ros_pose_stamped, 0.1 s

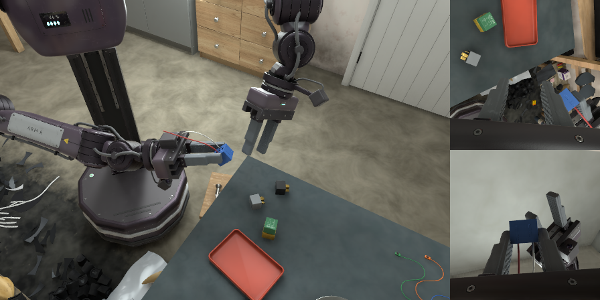R 607 253 233, 43 88 21, -85 47 -23, 29. L 616 332 230, 32 -41 -85, 28 -82 50, 38. Camera 1018 130 728, -63 21 -75, 31 95 1
right_pose: {position: {x: 0.6075, y: 0.2530, z: 0.2332}, orientation: {x: -0.393, y: 0.489, z: 0.334, w: 0.704}}
right_gripper: {position: 0.0294}
left_pose: {position: {x: 0.6158, y: 0.3321, z: 0.2299}, orientation: {x: 0.946, y: 0.178, z: 0.123, w: 0.240}}
left_gripper: {position: 0.0384}

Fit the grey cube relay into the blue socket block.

right_pose: {position: {x: 0.5929, y: 0.2347, z: 0.2378}, orientation: {x: -0.484, y: 0.432, z: 0.215, w: 0.730}}
right_gripper: {position: 0.0000}
left_pose: {position: {x: 0.6158, y: 0.3329, z: 0.2117}, orientation: {x: 0.942, y: 0.270, z: 0.102, w: 0.172}}
left_gripper: {position: 0.0414}
